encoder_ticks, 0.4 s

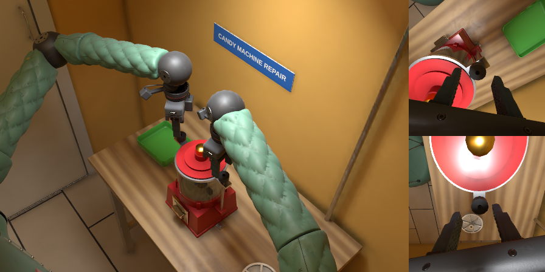R joints 113 40 -90 112 111 -97 151, 663 -101 308, 1 0 -100, 98 21 1, 48. L joints 106 39 -81 111 108 -102 -151, 664 95 307, 0 0 -100, 73 69 0, 48. Torso joints 444. Base. Camera 206 -578 1121, 44 53 -73, 77 -63 1
3338,2505,1020,3317,3315,948,3761,48,3251,2492,1125,3313,3278,883,325,48,444,0,0,2048

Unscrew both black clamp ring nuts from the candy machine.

3321,2512,997,3331,3295,977,3763,48,3235,2496,1102,3326,3255,910,329,48,444,0,0,2048
